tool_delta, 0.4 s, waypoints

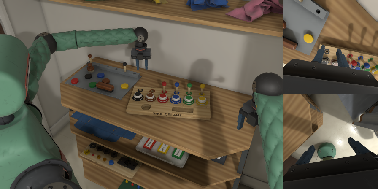R 355 694 646, 0 100 0, 55 0 -84, 110. L -40 831 1347, 1 100 0, 99 -1 -17, 39. Camera 1773, -3 61 79, 100 5 0

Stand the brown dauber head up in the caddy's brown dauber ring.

R500500499500500500500 L572362494501500500500
